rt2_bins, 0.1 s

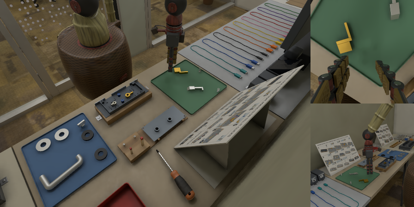R 454 98 903, 0 -1 -100, 47 -88 1, 53. Base. Camera 826 -517 1479, -39 50 -77, 80 60 -1

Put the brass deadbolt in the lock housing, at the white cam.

0 133 141 124 128 128 141 152 128 128 128
